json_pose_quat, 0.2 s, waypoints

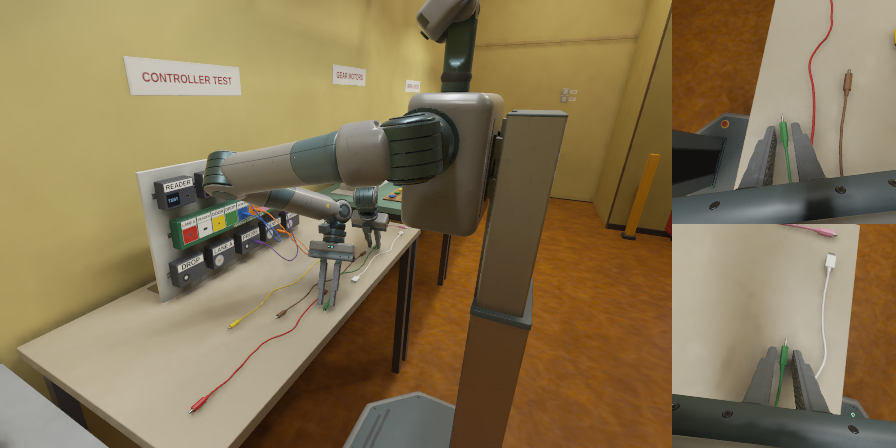R 351 -311 20, 5 -50 -87, -99 -10 1, 23. L 315 122 19, -14 48 -86, 96 27 0, 23. Base. Camera -108 846 564, 45 -82 -35, -88 -48 1
{"right": {"position": [0.351, -0.311, 0.020], "rotation": [0.176, 0.718, -0.646, 0.191], "gripper": 0.023}, "left": {"position": [0.315, 0.122, 0.019], "rotation": [0.208, -0.582, -0.770, -0.156], "gripper": 0.023}, "base": [0.000, 0.000, 0.000]}

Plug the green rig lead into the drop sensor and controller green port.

{"right": {"position": [0.351, -0.311, 0.017], "rotation": [0.176, 0.719, -0.645, 0.191]}, "left": {"position": [0.315, 0.122, 0.017], "rotation": [0.207, -0.583, -0.770, -0.156]}}
